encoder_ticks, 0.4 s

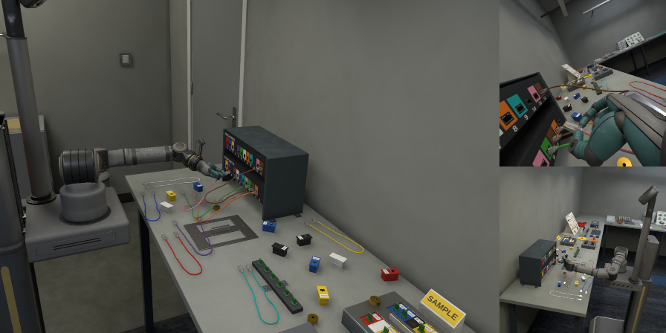R joints -82 107 -91 91 37 56 155, 563 64 131, 86 -38 -34, -40 -92 1, 2, tips 16 28 91, 16 47 92, 6 38 53. Torso joints 586. Base. Camera -6 -1192 706, 44 82 -36, 89 -45 5
1112,3266,1007,3079,2465,2688,3811,2,16,28,91,16,47,92,6,38,53,586,0,0,2048

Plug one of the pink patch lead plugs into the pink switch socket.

1198,3267,1052,2967,2484,2665,3804,0,18,44,82,19,32,81,6,38,53,586,0,0,2048
